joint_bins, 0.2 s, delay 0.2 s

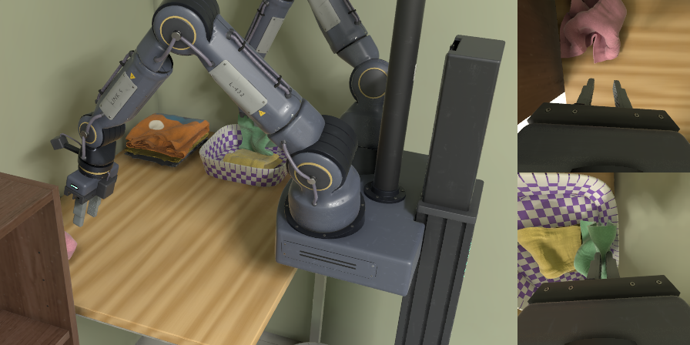R joints -11 40 -25 116 -62 36 46, 406 -358 118, 1 -47 -88, 1 -88 47, 9. L joints 2 40 -10 98 -25 24 6, 542 276 127, 27 0 -96, -6 -100 -2, 35. Torso joints 551. Base. Camera -210 1222 866, 32 -82 -48, -93 -38 3

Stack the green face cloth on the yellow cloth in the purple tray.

124 132 133 128 134 130 131 11 128 128 128 128 128 128 128 80 128 128 128 128
